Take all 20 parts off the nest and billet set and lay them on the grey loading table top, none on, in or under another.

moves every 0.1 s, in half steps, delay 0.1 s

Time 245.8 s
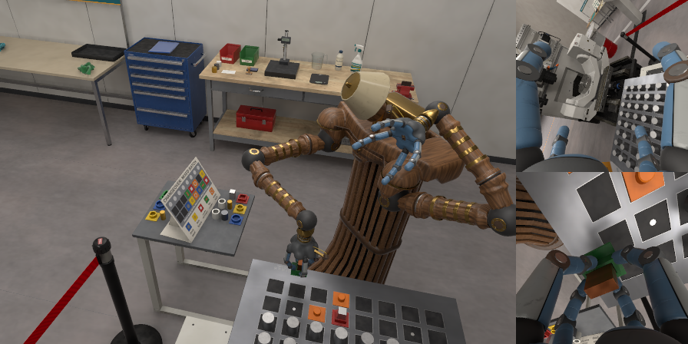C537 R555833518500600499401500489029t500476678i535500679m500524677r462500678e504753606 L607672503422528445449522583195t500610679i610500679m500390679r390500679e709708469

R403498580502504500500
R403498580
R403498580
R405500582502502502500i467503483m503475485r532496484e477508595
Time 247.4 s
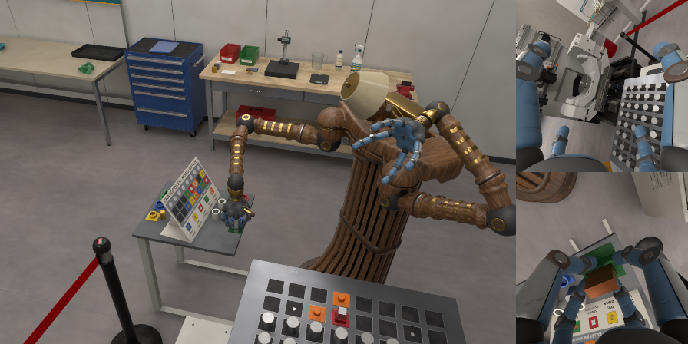C537 R483850596500600499400500494029t500476678i535501679m500525677r462499678e495758695 L607672503422528445449522583195t500610679i610500679m500390679r390500679e709708468

R476558604502504500500
R481562591
R483564575
R490568550500500502500
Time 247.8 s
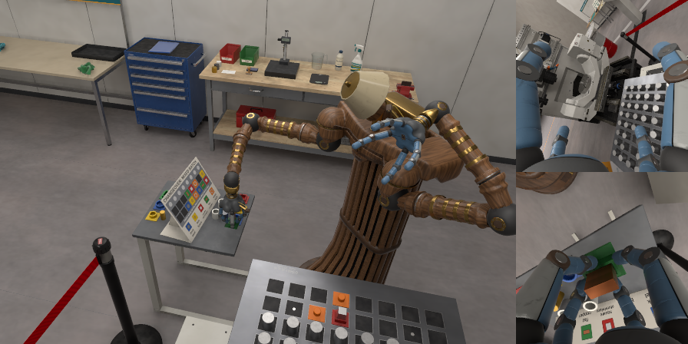C537 R478864617501600500400501496029t500476678i535501679m500525678r462499678e502765713 L607672503422528444449522583195t500610679i610500679m500390679r390500679e709708468

R495570527
R501562508e503544496
R502552502
R502538500
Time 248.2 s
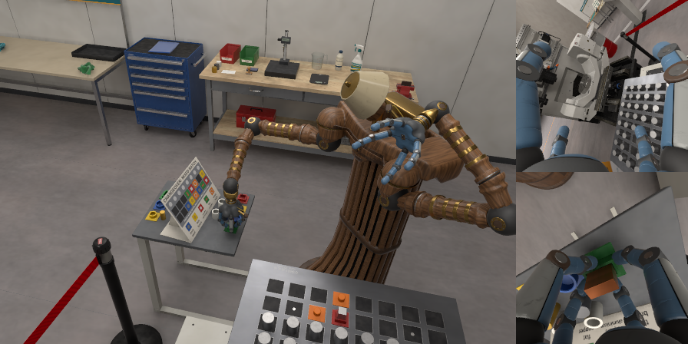C537 R476881622500600500400500496029t500476678i535501679m500525678r462499678e505776716 L606672503422528444449522583195t500610679i610500679m500390679r390500679e709708468

R502526502t501517490i467502483m504475486
R502512500
R502500500
Rt501517490i468503484
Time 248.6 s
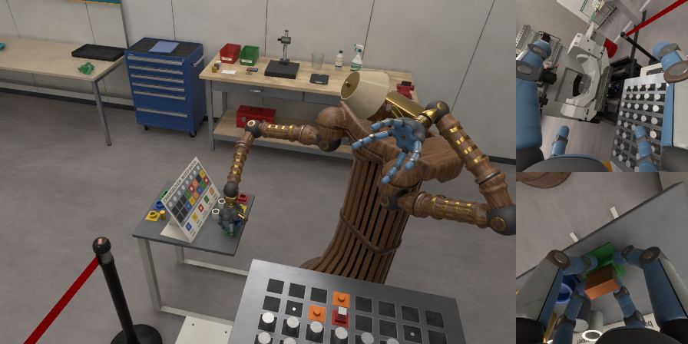C537 R476885622500600500400500496029t500476677i535500679m500525678r462500678e505778715 L607672503422528444449522583195t500610679i610500679m500390679r390500679e709708468

hold
R502502500t501513493i476502489m503481490r524498489
Rt500504498i491501497m501493497r509499497
Rt500499500i501500500m500501500r499500500
Rt500499500i501500500m500501500
Rt500498500i501500500m500502500r499500500
R502498502t500498500i502500500m500502500r499500500
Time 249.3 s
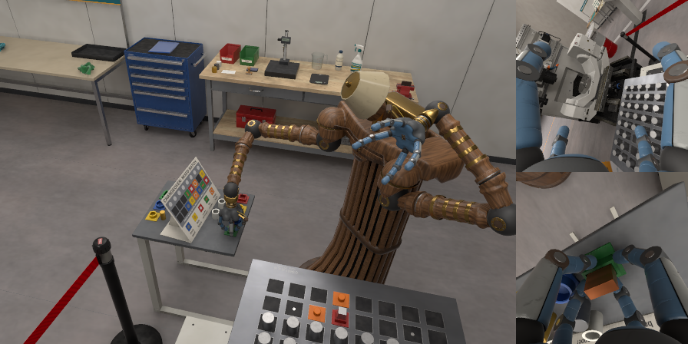C537 R476885622500600500400500496033t500474678i537501679m500527678r460500679e505778715 L607672503422528444449522583195t500610679i610500679m500390679r390500679e709708468

R502494502t500492500i505500500m501507500r495500500
R502488502t500486500i510499499m500514500r489500499
R500480502500502500500t500487501i507499500r491500500
R500474504500516500500i503500500r496500501
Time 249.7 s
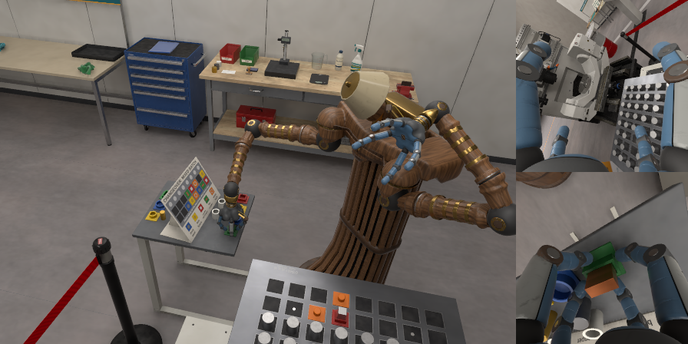C537 R476884622500600500400500496054t500463678i544500679m500536678r453500678e505777715 L606672503422528444449522583195t500610679i610500679m500390679r390500679e709708468

R500470504500532500500i498500500r501500501
R500474504500538500500i497500500m500501501r504500500
R500482502500536500500t500499500r505500500
R500492500500522500500r505500500
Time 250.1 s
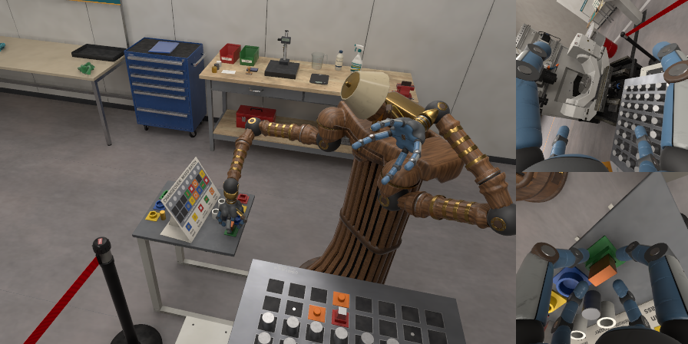C537 R476878623500600500402500519064t500458679i543500679m500542679r452500679e506775717 L607672503422528444449522583195t500610679i610500679m500390679r390500679e709708468

Rr504500500
hold
R502498502
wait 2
R502500502t500505500i494500500m500494500r506500500
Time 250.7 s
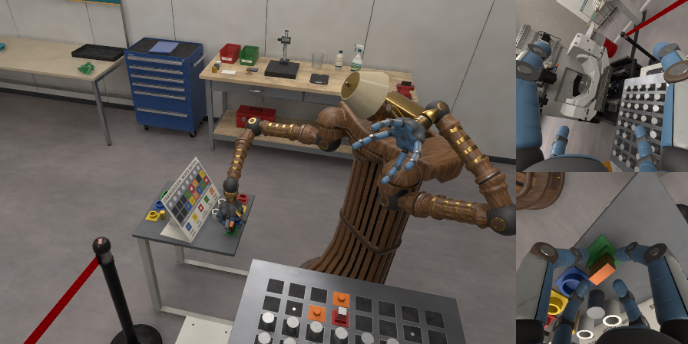C537 R476877623500600500403500525065t500458679i543500679m500542679r457500679e506775717 L607672503422528444449522583195t500610679i610500679m500390679r390500679e709708468

Rt500511500i489500500m500488500r511500500
Rt500512500i487500500m500487500r512500500
R502498500t500512500i487500500m500487500r513500500
Rt500512500i487500500m500487500r513500500
